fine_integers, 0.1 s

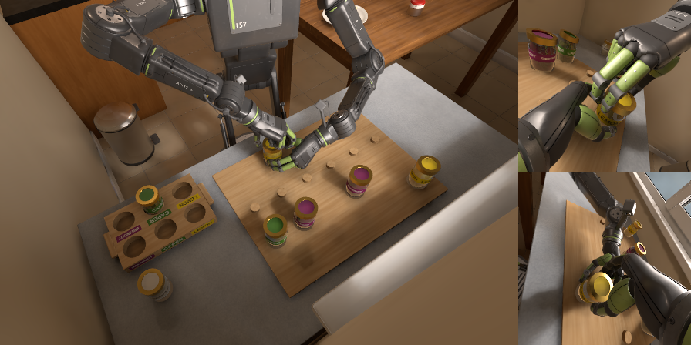R 427 -31 948, 1 0 -100, 23 97 0, 68, tips 15 5 124, 24 88 125, 6 88 125, -10 41 66, -21 39 60. L 428 -24 893, -44 -75 -49, -86 51 -1, 50, tips 16 -15 124, 24 -81 125, 7 -81 125, -10 -43 56, -22 -41 51. Base. Camera 979 -170 1650, -55 9 -83, 22 97 -4
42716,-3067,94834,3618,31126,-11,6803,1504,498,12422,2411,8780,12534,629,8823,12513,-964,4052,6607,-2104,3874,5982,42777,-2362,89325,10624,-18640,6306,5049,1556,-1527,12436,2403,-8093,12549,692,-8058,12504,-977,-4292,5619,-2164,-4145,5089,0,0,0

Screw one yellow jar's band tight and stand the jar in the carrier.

42707,-3151,94783,192,31364,11,6782,1495,495,12425,2412,8797,12533,627,8819,12514,-967,4045,6572,-2082,3867,5987,42666,-2305,88900,10677,-18632,6264,3559,1546,-4615,11639,2215,-6340,12277,628,-6311,12048,-988,-4315,5614,-2091,-4061,5156,-6,2,-1
